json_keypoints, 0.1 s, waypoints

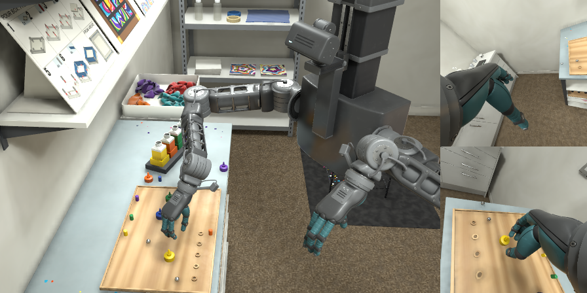R 589 -127 103, -1 0 -100, 99 16 0, 28, tips 15 25 125, 24 68 125, 7 68 126, -10 40 66. L 452 339 378, 1 0 -100, -100 0 -1, 96, tips 15 12 123, 21 -106 124, 4 -106 125, -13 -107 122. Base. Camera 1088 811 1103, -49 -69 -54, -81 58 0
{"right": {"points": [589.1, -127.5, 223.3, 564.9, -131.3, 103.4, 612.1, -123.5, 103.2], "thumb": [14.6, 25.3, 124.9], "index": [24.1, 68.1, 125.4], "middle": [6.6, 68.2, 125.6], "ring": [-9.8, 40.3, 65.9]}, "left": {"points": [450.8, 338.9, 497.9, 393.5, 338.8, 377.5, 509.5, 339.0, 378.2], "thumb": [15.0, 12.0, 123.1], "index": [21.1, -105.7, 124.2], "middle": [4.0, -106.2, 125.3], "ring": [-12.6, -106.9, 121.5]}, "base": [0.0, 0.0, 0.000]}

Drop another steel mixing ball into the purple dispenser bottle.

{"right": {"points": [635.3, -62.5, 214.3, 611.9, -66.5, 94.4, 658.4, -58.6, 94.3], "thumb": [14.7, 25.3, 124.9], "middle": [6.6, 68.3, 125.6], "ring": [-9.9, 40.8, 65.6]}, "left": {"points": [452.2, 339.6, 498.5, 394.1, 339.4, 378.5, 510.1, 339.5, 378.5]}, "base": [-0.3, 0.2, 0.000]}
